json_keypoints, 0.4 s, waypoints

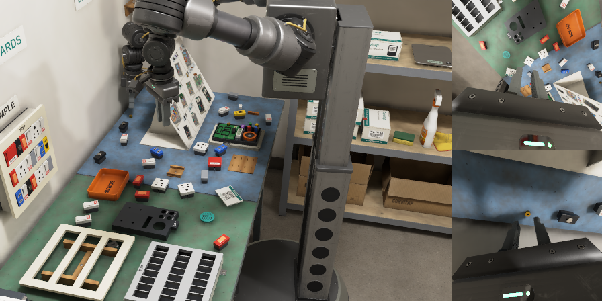R 642 -283 66, 13 3 -99, -25 97 0, 30. L 399 254 325, 0 0 -100, 61 -79 0, 20. Base. Camera 139 1442 1045, 6 -82 -56, -100 -8 2
{"right": {"points": [626.7, -286.3, 185.2, 648.6, -306.7, 66.4, 636.3, -258.7, 66.2]}, "left": {"points": [399.1, 253.8, 444.7, 411.1, 238.4, 324.6, 387.2, 269.9, 324.7]}, "base": [0.0, 0.0, 0.000]}

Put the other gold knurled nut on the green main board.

{"right": {"points": [628.1, -284.6, 172.3, 650.0, -305.3, 53.5, 639.8, -256.8, 53.5]}, "left": {"points": [399.6, 254.3, 444.4, 411.6, 238.9, 324.4, 387.6, 270.3, 324.5]}}
